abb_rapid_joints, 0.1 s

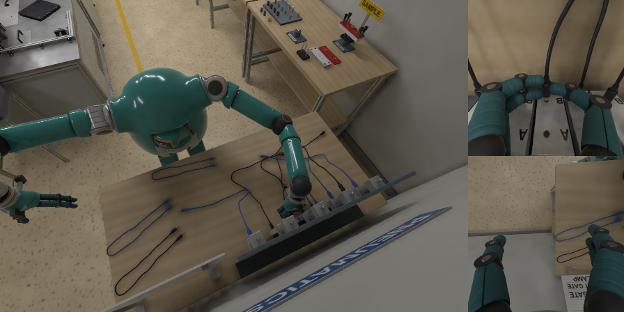R joints -12 99 58 108 110 -114 -64, 315 -464 256, 0 0 -100, 0 100 0, 126, tips 0 -75 146, 12 74 147, -12 74 147. L joints 72 58 -39 73 68 -90 -69, 619 352 41, 18 0 -98, 4 100 1, 7, tips 0 13 129, 12 -10 130, -12 -11 130. Torso joints 447. Base. Camera 709 23 974, -42 20 -88, 40 92 2
T_ROB_R: MoveAbsJ [-12.3,99.4,57.8,108.3,109.7,-113.6,-63.9], vmax, fine, tool0;
T_ROB_R: g_MoveTo 126.1;
T_ROB_R: Set_thumb [0.0,-74.9,145.6];
T_ROB_R: Set_index [11.5,73.6,146.7];
T_ROB_R: Set_middle [-11.5,73.6,146.7];
T_ROB_L: MoveAbsJ [71.8,58.4,-38.6,73.1,68.3,-89.9,-69.1], vmax, fine, tool0;
T_ROB_L: g_MoveTo 6.5;
T_ROB_L: Set_thumb [0.0,13.0,129.2];
T_ROB_L: Set_index [11.5,-10.4,130.0];
T_ROB_L: Set_middle [-11.5,-10.9,130.2];
Set_torso [447.4];
Set_base [0.0,0.0,0.0];

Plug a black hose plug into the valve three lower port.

T_ROB_L: MoveAbsJ [72.3,57.8,-38.9,71.6,68.0,-89.6,-69.7], vmax, fine, tool0;
T_ROB_L: g_MoveTo 0.0;
T_ROB_L: Set_thumb [0.0,1.6,122.1];
T_ROB_L: Set_index [11.5,1.6,122.0];
T_ROB_L: Set_middle [-11.5,-0.8,125.0];
